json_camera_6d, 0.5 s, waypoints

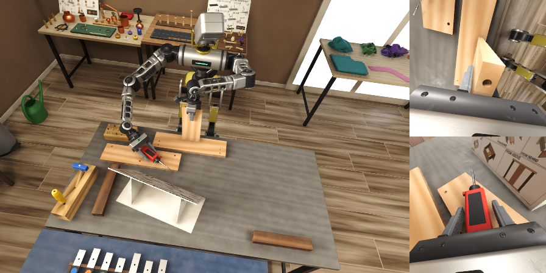R -312 105 1323, 65 75 11, -60 59 -54, 60. L -71 -110 1282, -8 62 78, 12 -77 63, 20. Base. Camera 1921, 8 -62 -78
{"right": {"position": [-0.312, 0.105, 1.323], "rotation": [0.471, -0.283, -0.836, -0.598, 0.595, -0.538], "gripper": 0.060}, "left": {"position": [-0.071, -0.110, 1.282], "rotation": [-0.990, -0.141, 0.011, 0.117, -0.770, 0.627], "gripper": 0.020}, "base": [0.000, 0.000, 0.000]}

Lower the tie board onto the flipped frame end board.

{"right": {"position": [-0.311, 0.094, 1.310], "rotation": [0.474, -0.282, -0.834, -0.596, 0.594, -0.540], "gripper": 0.066}, "left": {"position": [-0.070, -0.131, 1.258], "rotation": [-0.990, -0.142, 0.023, 0.125, -0.769, 0.626], "gripper": 0.042}, "base": [0.000, 0.000, 0.000]}
